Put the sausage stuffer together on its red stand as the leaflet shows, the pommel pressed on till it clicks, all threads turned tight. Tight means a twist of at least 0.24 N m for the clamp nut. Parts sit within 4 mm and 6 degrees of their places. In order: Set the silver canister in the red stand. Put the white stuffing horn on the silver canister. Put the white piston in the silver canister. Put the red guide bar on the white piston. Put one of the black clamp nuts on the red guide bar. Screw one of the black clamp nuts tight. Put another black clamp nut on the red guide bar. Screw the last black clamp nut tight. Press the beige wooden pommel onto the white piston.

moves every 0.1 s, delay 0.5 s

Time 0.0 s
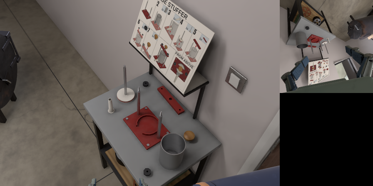C550 R483718338489558580401490493138e559638244

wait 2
B500502497
B499505494
B499508492
B498509489
B498511486
B498514484
B498516482
B498518479
B497520476
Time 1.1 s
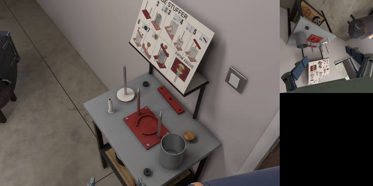C550 R481718338491558581401490496138e555638243

B497522474
B497524472
B496526470
B496528467
B496530465
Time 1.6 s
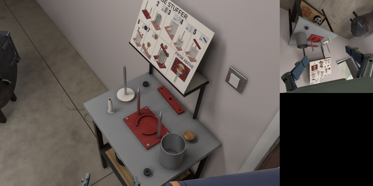C550 R476718341497558581401490503138e543638240

B496531463
B496532462
B496534460
B496535459
B496536458
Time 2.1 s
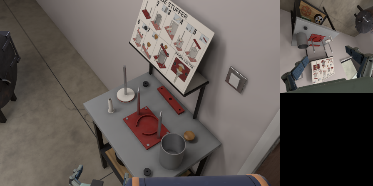C550 R469718347506558581402490515138e523638239

B495536457
B495538456
B495538455
B495540453
B495540453
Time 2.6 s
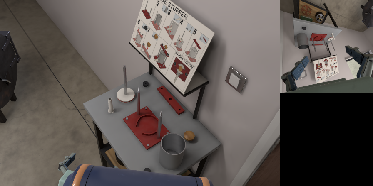C550 R460718355519558579405490530138e498638240

B496540454
B496540453
B495541452
B495540452
B495540453
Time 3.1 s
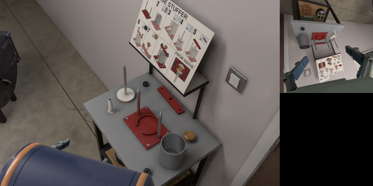C550 R452718366532558575412490546138e469638246

B495540453
B495540453
B496539455
B496539455
B495537456
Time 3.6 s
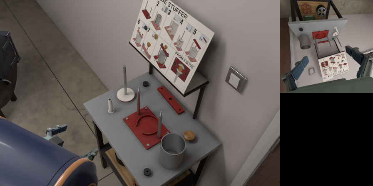C550 R446718378545558568421490561138e441638257

B495536456
B496535458
B496535459
B496533462
B496531464
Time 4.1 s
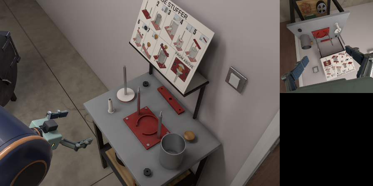C550 R442718391556558559433490574138e416638273

B496530465
B496529466
B496527469
B496525471
B497523472
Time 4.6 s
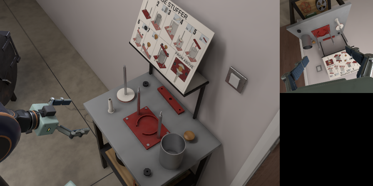C550 R440718403564558550445490583138e397638290

B497521475
B497519477
B498517480
B498515483
B498513485
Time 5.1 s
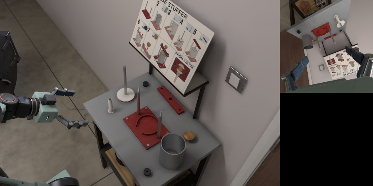C550 R440718412570558542455490589138e384638304

B498510488
B499508490
B499506493
B499504496
hold
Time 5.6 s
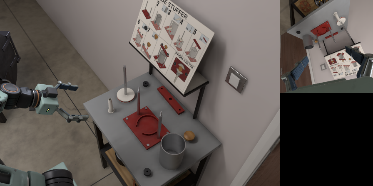C550 R441718418572558537462490592138e377638314

hold
hold
hold
hold
R500502500
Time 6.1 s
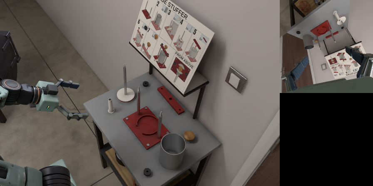C550 R441718419573558535464490593138e375638318

R500509500e500509500
R500517500e501518499
R500523500e500523500
R500526500e498523502
R500525500e498522502
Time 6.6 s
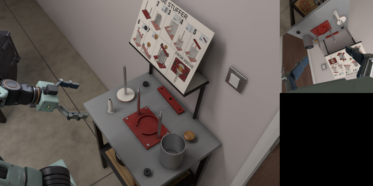C550 R441718419573558535464490593138e375638318

R499522500e499521500
R500519500e501519499
R500519500e501520500
R500519500e501520499
R499513500e503517497
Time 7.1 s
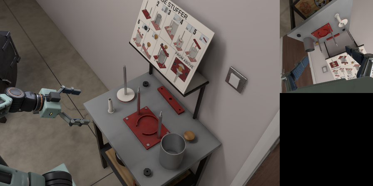C550 R441731419573558535464490593138e374650318

hold
hold
R501500500
hold
hold
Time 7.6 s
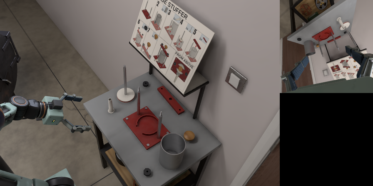C550 R441740419573558535464490593138e375660318

R497489503501500498500e504497496
R493476506503499497500
R488463508505498495500e505497485
R485452508507498493500e507496483
R483443508508498492500e509496483
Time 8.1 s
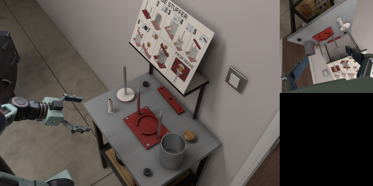C550 R441741419573558535464490593138e375661318

R482437507508499491500e510496484
R482434504509499490500e511495486
R482433503510499490500
R482433501510500491500
R482434500510500491500
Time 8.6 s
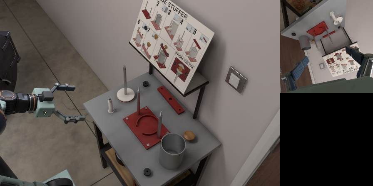C550 R435719423577547543459485590138e380658310

R482434499510500491500
R482433497510500491500
R482432496510500491500
R482434495509500491500
R482434495509500491500
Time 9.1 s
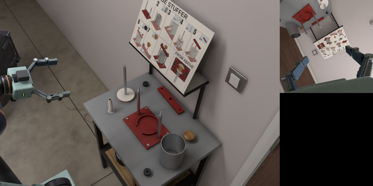C550 R425683424582527550455476586138e383658303

R482434494509500492500
R483435493509500492500
R483434492508500491500
R484435490507499492500
R487437487507499493500
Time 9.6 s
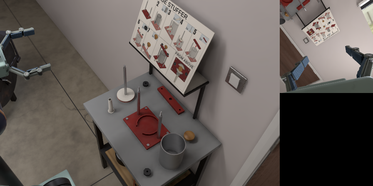C550 R415647422584507554451469581138e380660302

R493438480506499494500e502497505
R498440473504499495500
R507446463
R517452455501500500500
R524463451500501503500
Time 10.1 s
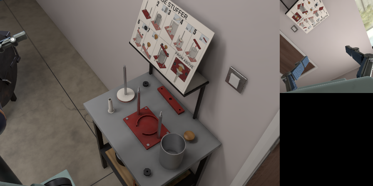C550 R407612417583489554446464576138e380658307

R529471449500501505500
R534479449500500506500
R538485449499500506500
R541492452500500507500
R542499457501499508500e521503472
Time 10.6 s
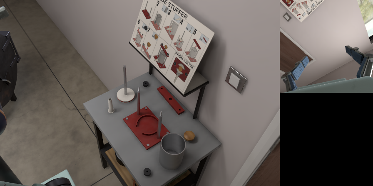C550 R412585396582487555444463574138e390653303

R545505461501498508500e520507468
R546511465502497508500
R547518470503497508500
R548523475503496507500
R550528479503495507500
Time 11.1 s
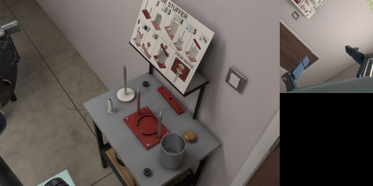C550 R433578371582498557447457573138e404651288

R550532484504495508500
R550537489503496508500
R550540492502496508500
R551543495500497509500
R550544499497499510500
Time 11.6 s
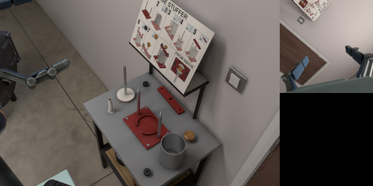C550 R460588355576505564448446566138e418660268

R550547504494501511500
R548547506492503512500
R546547509488505513500
R543546511485507513500
R539542513483508513500
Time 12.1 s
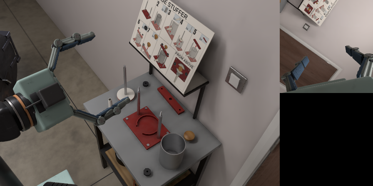C550 R488609352570516569453437562138e432671255

R534538512483509512500
R530533512482510511500
R527530513482510511500
R523527514482510511500
R520524512482510510500
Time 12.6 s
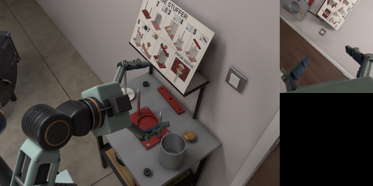C550 R512634358569547556473445579138e438663262

R518522511482510510500
R517521511483509509500
R515518511483509508500
R512515509484509508500
R511515510484509508500
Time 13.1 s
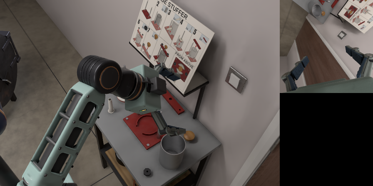C550 R526650364563574522498472596138e441646287

R511514510484508507500
R510513509485508507500
R509512508487507507500
R506508505492505504500
hold
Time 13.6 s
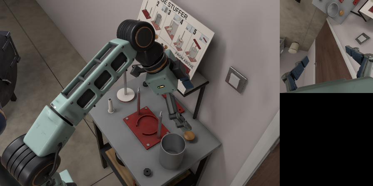C550 R533660370550586487517505598138e442637323

R499499498
hold
hold
R501501501
R501503501
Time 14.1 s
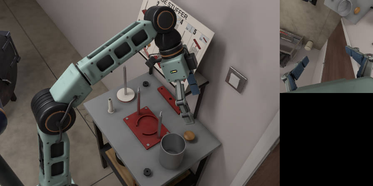C550 R537665374540585466526525593138e445641350

R503508504499501500500
R505512506e505502503
R506516508499502500500e506502502
R507519507499503500500e507502504
R508525510498503500500e508503506
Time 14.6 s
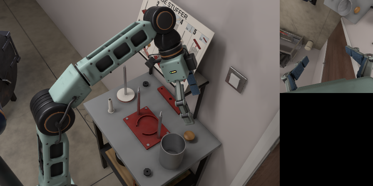C550 R537666374540585466526525593138e444641350

R509529512498503500500e509504506
R510533512499503500500e510504505
R510537511499503500500e512504505
R510540511499503500500e514504504
R509545512500503501500e516505503
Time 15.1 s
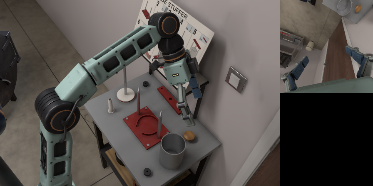C550 R541675378538584462530528591138e448642352

R507546511501503501500e517505502
R505548511501503501500e518505500
R503550511502503502500e520506499
R501550511503502502500e520506496
R498548510504502502500e520506494
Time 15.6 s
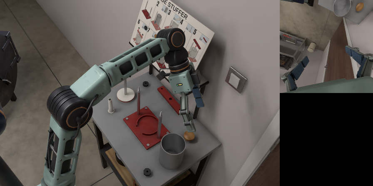C550 R546696384535583458535530589138e456645356

R495546510505503502500e521505492
R493545511507503503500e521505490
R491540511508502503500e520505488
R489535511508502503500e519505486
R487531512508503503500e518505485
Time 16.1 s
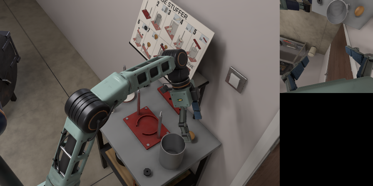C550 R547723390530586458539529587138e467648355

R487526513509503503500e517505485
R487521513509502502500e515504484
R487516512509502502500e513504483
R488512511508503502500e511504484
R488509510508503502500e510503485
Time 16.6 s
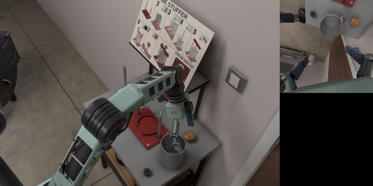C550 R541744396524592468543520588138e478651349

R490506510507502501500e508502486
R491504508506501501500e507502488
R493503507505501501500e505502490
R496501505504501501500e504502493
R497500503503501501500e503501495
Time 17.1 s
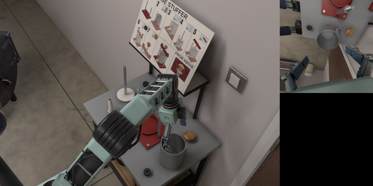C550 R534752402519596481547508588138e484653341

hold
hold
hold
R501509500500500500496
R503520499500501500490
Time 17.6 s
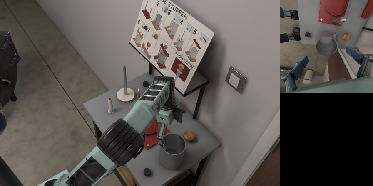C550 R531754405518598489549501587138e487654337

R505530499
R506535498500501501490
R505533499
R504530499500500500495
R503524498
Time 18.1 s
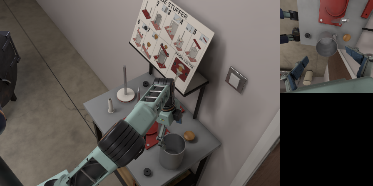C550 R531758405517598489550501587132e489655337

R502517498
R502508499
hold
R500500500
R500500500500501500460
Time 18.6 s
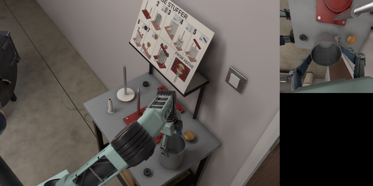C550 R534774404516598489551502586118e496662341

R500500500500501500460
R500500500500500500460
R500500500500500500460
R500500500500500500490
R500500500500500500490
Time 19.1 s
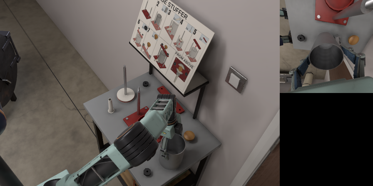C550 R534777404517598489551501586118e496663341

R500500500500500500490
hold
hold
hold
hold
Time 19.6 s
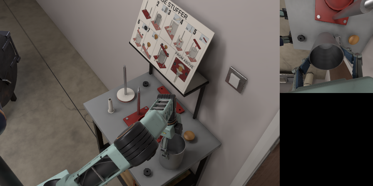C550 R534777404516598489551501586109e496663341

R499491499500494500500
R497483498500488500500
R492480498501483499500
R487480497501480499500e489488482
R484484497500478500500e489489481
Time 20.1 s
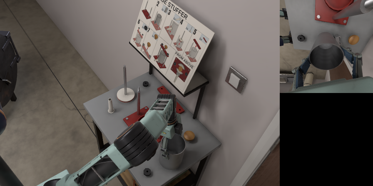C550 R534777404516598489551501586109e496663341

R483487498500477500500
R480489500500476500500
R479489501501476500500
R478489503501476500500
R477489505500476500500
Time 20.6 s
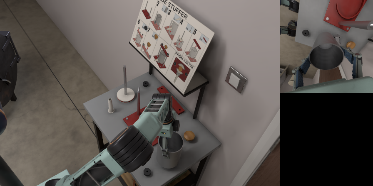C550 R529769403519598495521501598109e492657333

R475489509500476500500
R475489513501475500500e500500491
R476488517501476500500e505503494
R475488520501476500500
R474487524501476500500
